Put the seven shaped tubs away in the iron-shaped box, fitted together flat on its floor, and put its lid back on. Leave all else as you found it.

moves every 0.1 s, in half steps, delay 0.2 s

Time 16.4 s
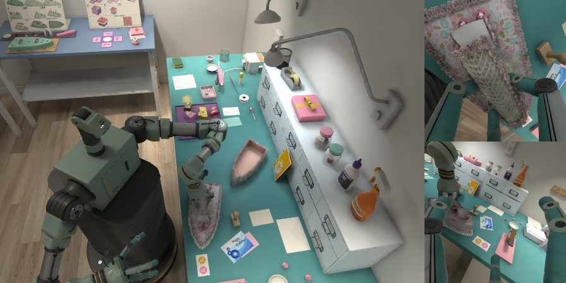C550 R456758336587507548547512413142t500418647i571541647m429541647e356804308 L499804416524597496597477503023t500528645i510492641m486488644e514753482

Lt500499500
Li499500501
hold
L494494502
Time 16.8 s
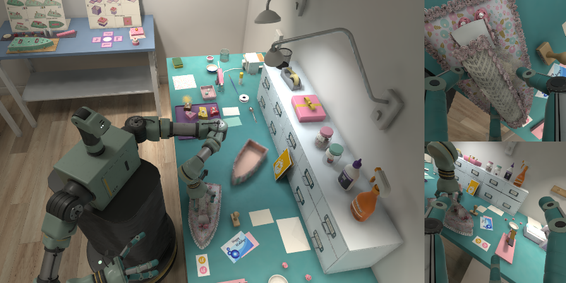C550 R456758336587507548547512413142t500418647i571541647m429541647e356804308 L499804416524597496597477503072t500544646i539477646m463479646e514753482

L490486503
L485462504
L483440508500502500500
L492424519503508497500
L507422538506516495500
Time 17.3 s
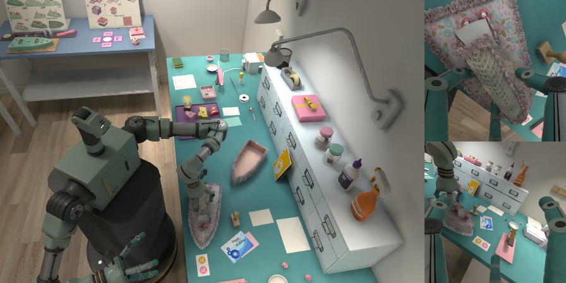C550 R456758336587507548547512413142t500418647i571541647m429541647e356804308 L498802416523597496597477503072t500544646i538478647m462479646e514751481

L538440572514530491500
L566460601520542486500
L588476622526552484500
L594480629530556483500
